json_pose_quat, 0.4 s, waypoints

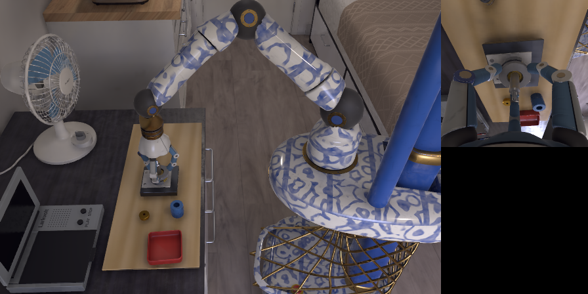R 556 113 63, 1 1 -100, -93 37 0, 50, tips 0 -33 146, 29 16 146, -29 17 146. Base. Camera 211 856 911, 15 -71 -69, -98 -20 -1
{"arm": {"position": [0.556, 0.113, 0.063], "rotation": [0.005, -0.561, 0.828, 0.001], "gripper": 0.050, "thumb": [0.000, -0.033, 0.146], "index": [0.029, 0.016, 0.146], "middle": [-0.029, 0.017, 0.146]}, "base": [0.000, 0.000, 0.000]}

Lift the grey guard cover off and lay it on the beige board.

{"arm": {"position": [0.556, 0.112, 0.108], "gripper": 0.036, "thumb": [0.000, -0.025, 0.144], "index": [0.018, 0.011, 0.143], "middle": [-0.018, 0.011, 0.143]}}
